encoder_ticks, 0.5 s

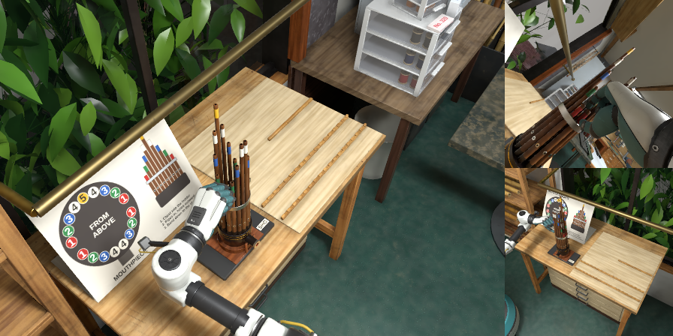R joints 26 25 69 -68 -87 69, 442 -600 252, -26 -79 -56, 17 -61 78, 14, tips 15 27 124, 15 67 126, 6 43 74, -10 40 66, -22 39 59. Torso joints 360. Base. Camera 139 -11 1136, 24 -60 -76, -93 -37 0
2339,2334,2831,1270,1054,2831,14,15,27,124,15,67,126,6,43,74,-10,40,66,-22,39,59,360,0,0,2048

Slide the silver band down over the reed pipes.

2364,2303,2848,1235,1030,2814,13,15,27,124,14,67,126,6,43,73,-10,40,65,-22,39,60,360,0,0,2048
